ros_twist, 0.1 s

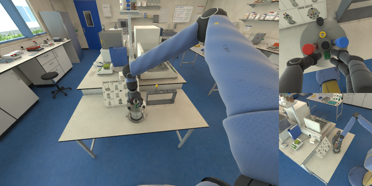R 718 -46 1022, 15 -9 -98, -27 -96 4, 25, tips 0 -23 176, 15 23 178, -15 25 178. Base. Camera 142 -14 1641, 76 -9 -65, -12 -99 0

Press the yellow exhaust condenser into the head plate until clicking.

twist: {linear: {x: 0.012, y: -0.011, z: 0.167}, angular: {x: 0.00, y: 0.00, z: 0.00}}
gripper: {position: 0.028}
thumb: {thumb_x: 0.000, thumb_y: 0.000, thumb_z: 0.000}
index: {index_x: 0.000, index_y: 0.000, index_z: 0.000}
middle: {middle_x: 0.000, middle_y: 0.000, middle_z: 0.000}
cmd_vel: {linear: {x: 0.000, y: 0.000}, angular: {z: 0.00}}
